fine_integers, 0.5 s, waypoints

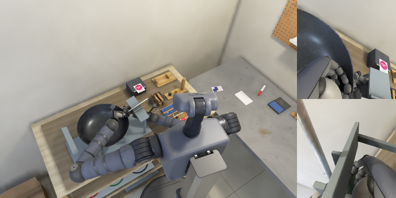R 495 212 177, -27 87 42, 95 31 -4, 0, tips 17 36 106, 19 53 108, 7 45 63, -10 43 56, -22 42 51. L 492 215 179, 34 -80 -49, -73 -55 39, 0, tips 19 -36 107, 19 -52 106, 6 -44 67, -10 -41 60, -22 -41 54. Base. Camera -417 386 1478, 58 -22 -78, -33 -94 2
49481,21164,17733,-7360,-9533,-10850,0,1720,3570,10649,1911,5302,10750,667,4526,6304,-1025,4321,5583,-2188,4202,5119,49194,21458,17937,20787,-7557,8905,0,1895,-3585,10664,1934,-5174,10611,641,-4411,6684,-1025,-4087,5986,-2172,-4060,5441,0,0,0

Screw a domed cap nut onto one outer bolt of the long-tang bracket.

49536,21227,17847,-7383,-9527,-10839,28,2021,4180,10354,1957,5019,10631,666,4484,6308,-1038,4348,5542,-2141,4172,5176,48889,21487,17893,21253,1002,3940,257,1884,-3147,10687,1841,-5591,10604,637,-4421,6687,-1044,-4109,5956,-2132,-4056,5439,-4,2,2
